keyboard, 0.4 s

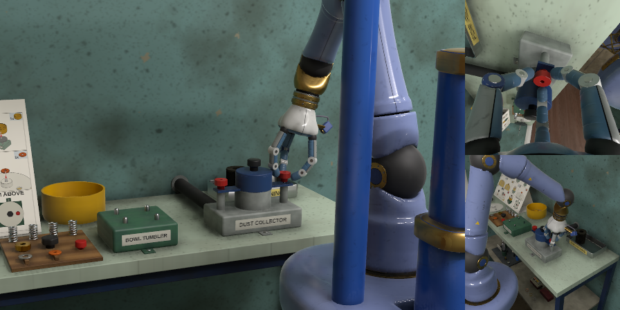R 122 406 1665, -25 96 -10, 17 -6 -98, 31, tips 0 -23 146, 19 11 146, -22 12 147. Base. Camera 521, 0 22 98, 100 -1 0

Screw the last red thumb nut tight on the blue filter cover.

> d2 r9 i13 q48 j5 z2 thumb 0 -3 0 index 2 2 0 middle 2 0 -1
